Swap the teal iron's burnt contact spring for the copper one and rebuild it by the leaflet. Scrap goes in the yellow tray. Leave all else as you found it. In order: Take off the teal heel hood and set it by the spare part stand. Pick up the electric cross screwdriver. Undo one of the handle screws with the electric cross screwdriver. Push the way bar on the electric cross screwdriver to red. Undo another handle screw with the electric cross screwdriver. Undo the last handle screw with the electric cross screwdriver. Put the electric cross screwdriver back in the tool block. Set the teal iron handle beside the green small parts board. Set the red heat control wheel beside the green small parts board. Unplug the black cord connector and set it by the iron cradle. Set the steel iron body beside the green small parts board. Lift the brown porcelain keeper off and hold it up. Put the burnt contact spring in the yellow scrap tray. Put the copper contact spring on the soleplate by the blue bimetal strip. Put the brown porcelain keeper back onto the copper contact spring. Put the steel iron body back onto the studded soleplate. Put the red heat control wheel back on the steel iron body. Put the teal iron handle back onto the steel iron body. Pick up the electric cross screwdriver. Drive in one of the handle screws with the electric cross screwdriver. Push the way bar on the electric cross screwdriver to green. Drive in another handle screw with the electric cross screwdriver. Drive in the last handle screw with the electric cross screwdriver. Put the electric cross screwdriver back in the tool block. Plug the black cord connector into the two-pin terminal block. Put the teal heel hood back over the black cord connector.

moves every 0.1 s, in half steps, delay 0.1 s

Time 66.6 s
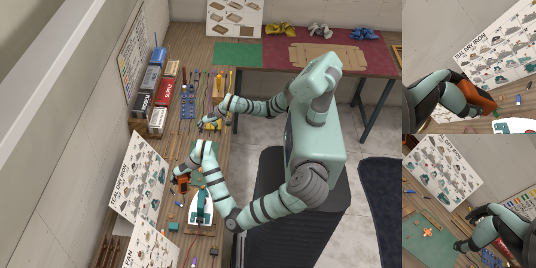C548 R504804535500600500401500512051t512507605i520571606m505571605e581800567 L475800461501600501596499529036t512489605i520441605m506440605e529789411

B503466491
B504461489
B505456488
B506451487
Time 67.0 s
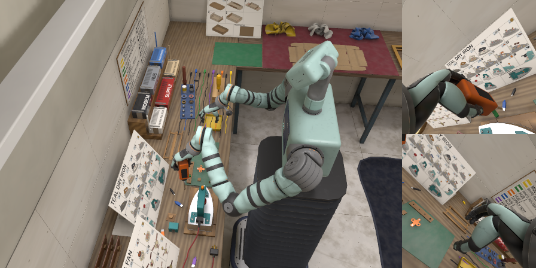C548 R506804551500600500401500514051t512507605i520571606m505571605e584800580 L475800478501600500596499526036t512489605i520441605m506440605e528789425

B506448486
B506444485
B506440485
B506437484
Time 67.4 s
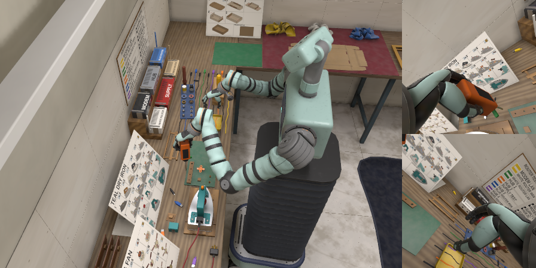C548 R510804582500600500402500519051t512507605i520571606m505571605e591800610 L476800511501600500598499522036t512489605i520441605m506440605e526789459

B507434482
B507432482
B507431482
B507429481
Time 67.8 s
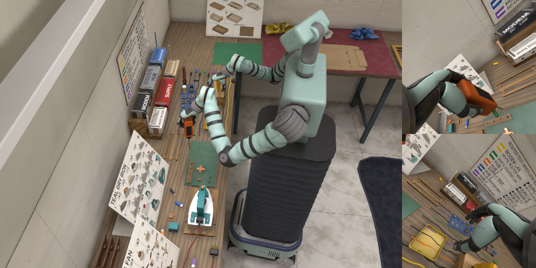C548 R518805617500600500403500524051t512507605i520571606m505571605e599800641 L480800547501600500599499516036t512489605i520441605m506440605e527789493

Lt502472493 B507428481
B507428481
B508429481
B508430482
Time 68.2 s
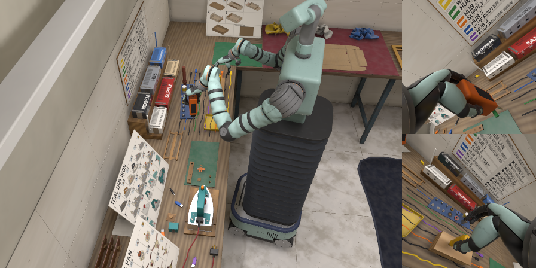C548 R526805649500600500404500529051t512507605i520571606m505571605e607800665 L484800581501600500599499511036t512489604i520441605m506440605e528789520

B507431482
B506432482
B507434483
B507438484
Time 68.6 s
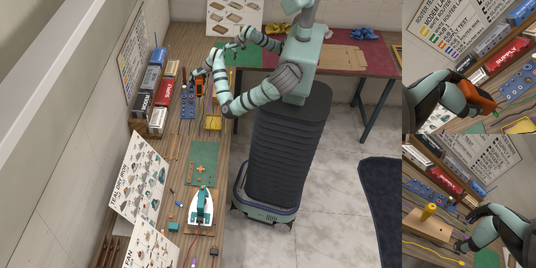C548 R539805688500600500406500535051t512507605i520571606m505571605e622800702 L493800623501600500600499505036t512489604i520441605m506440605e533789563

B506441484
B506444485
B505448486
B505452487
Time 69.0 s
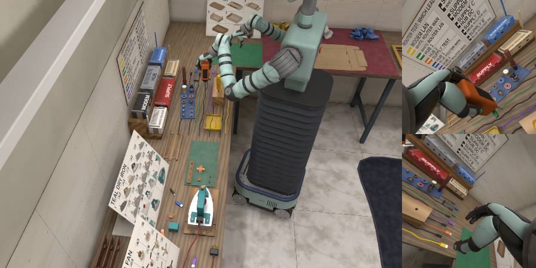C548 R550805717500600500408500540051t512507605i520571606m505571605e634800726 L501800654501600500600499500036t512489604i520441605m506440605e538789591

B505457489
B504462490
B503467491
B503472493
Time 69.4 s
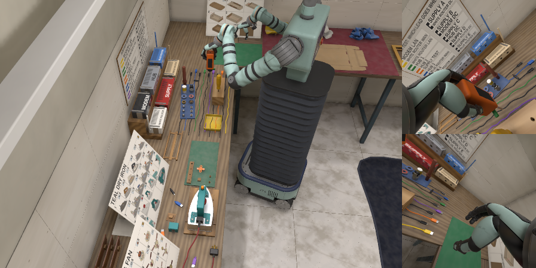C548 R558805735500600500409500542051t512507605i520571606m505571605e640800738 L507800674501600500600499497036t512489604i520441605m506440605e541789607

B503478494
B502484496
B501490497
B501495499
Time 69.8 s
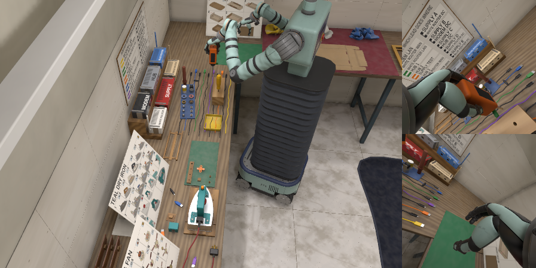C548 R563805746500600500410500544051t512507605i520571606m505571605e645800748 L511800686501600499600499495036t512489604i520441605m506440605e544789618

hold
hold
hold
hold
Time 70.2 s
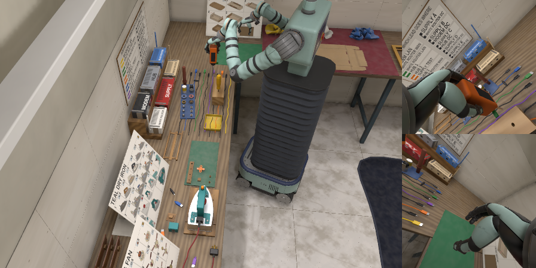C548 R563804746500600500410500544051t512507605i520571606m505571605e646800749 L511800687501600500600499495036t512489604i520441605m506440605e544789620

hold
L531498491e507508492
L555504480e523524488
L551516480e524526485
